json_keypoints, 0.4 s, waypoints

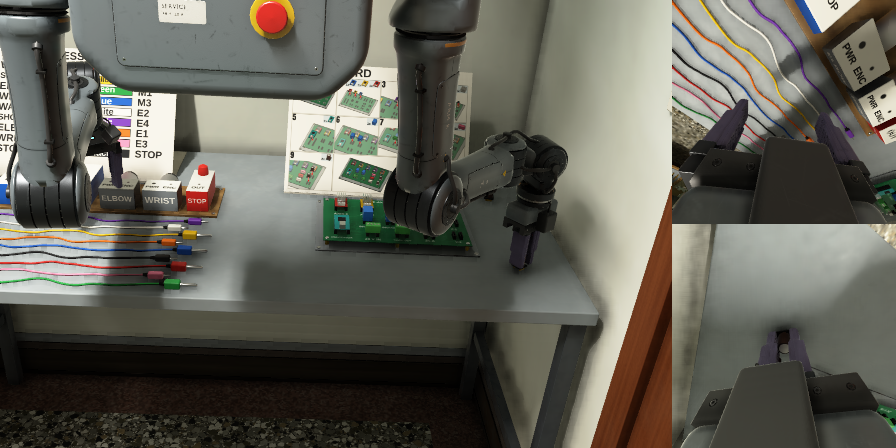R 305 -517 26, 0 0 -100, -61 79 0, 16. L 380 320 103, 0 0 -100, 64 -77 0, 94. Base. Camera -847 -104 696, 88 -4 -47, -1 -100 5
{"right": {"points": [305.1, -517.0, 146.0, 315.8, -531.4, 25.9, 293.4, -502.6, 26.0]}, "left": {"points": [380.2, 320.3, 222.5, 416.5, 276.1, 102.6, 343.7, 363.8, 102.4]}, "base": [0.0, 0.0, 0.000]}

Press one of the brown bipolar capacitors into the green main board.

{"right": {"points": [321.9, -494.5, 178.8, 332.4, -504.5, 58.9, 310.9, -485.2, 58.8]}, "left": {"points": [380.1, 320.2, 222.5, 416.5, 276.0, 102.7, 343.7, 363.7, 102.4]}}
